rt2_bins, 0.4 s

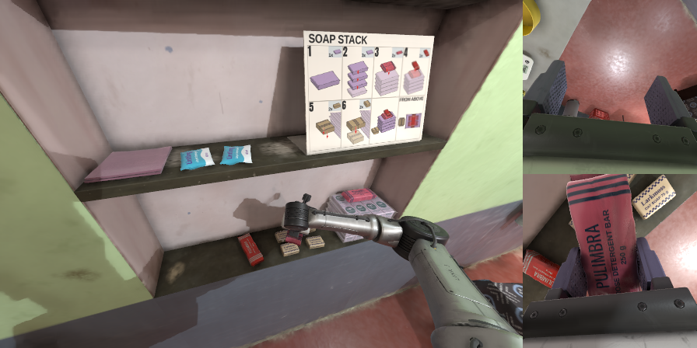R 471 -468 168, 23 -44 -87, -88 -47 0, 56. L 485 388 409, 0 0 -100, 0 -100 0, 94. Head -42 33. Camera 226 -60 716, 62 -57 -54, -67 -74 0

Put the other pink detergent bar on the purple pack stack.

0 81 52 151 129 127 76 139 128 128 128 128 128 128 0 128 128
